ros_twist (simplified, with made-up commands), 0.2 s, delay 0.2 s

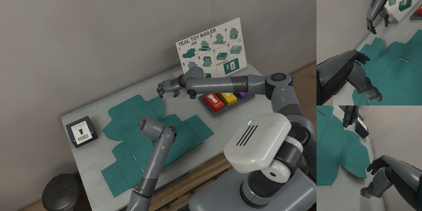R 698 -179 95, 30 -4 -95, 55 82 14, 55, tips 17 11 124, 27 82 125, 6 82 125, -16 82 121. L 548 22 109, 1 6 -100, -96 28 1, 96, tips 17 13 122, 29 -107 123, 6 -107 125, -18 -107 121. Base. Camera -2 252 1074, 54 -28 -79, -54 -84 -7

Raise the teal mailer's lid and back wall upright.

right_twist: {linear: {x: 0.032, y: 0.046, z: -0.006}, angular: {x: -0.10, y: -0.45, z: 0.39}}
right_gripper: {position: 0.047}
right_thumb: {thumb_x: 0.000, thumb_y: 0.000, thumb_z: 0.000}
right_index: {index_x: 0.000, index_y: 0.000, index_z: 0.000}
right_middle: {middle_x: 0.000, middle_y: 0.000, middle_z: 0.000}
right_ring: {ring_x: 0.000, ring_y: 0.000, ring_z: 0.000}
left_twist: {linear: {x: -0.253, y: 0.003, z: 0.020}, angular: {x: 0.01, y: 0.04, z: 0.49}}
left_gripper: {position: 0.096}
left_thumb: {thumb_x: 0.000, thumb_y: 0.000, thumb_z: 0.000}
left_index: {index_x: 0.000, index_y: 0.000, index_z: 0.000}
left_middle: {middle_x: 0.000, middle_y: 0.000, middle_z: 0.000}
left_ring: {ring_x: 0.000, ring_y: 0.000, ring_z: 0.000}
cmd_vel: {linear: {x: 0.000, y: 0.000}, angular: {z: 0.00}}
